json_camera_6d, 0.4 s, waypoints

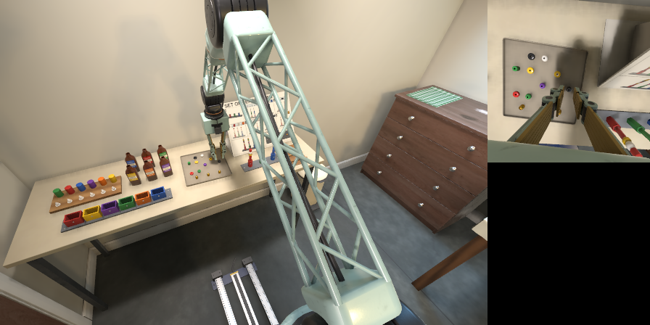R -136 -44 1157, 0 74 67, 94 -23 25, 26. Camera 803, 0 -74 -67
{"arm": {"position": [-0.136, -0.044, 1.157], "rotation": [-0.339, -0.627, 0.702, 0.941, -0.230, 0.250], "gripper": 0.026}}

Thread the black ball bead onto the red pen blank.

{"arm": {"position": [-0.135, -0.019, 1.179], "rotation": [-0.340, -0.628, 0.701, 0.941, -0.227, 0.252], "gripper": 0.026}}
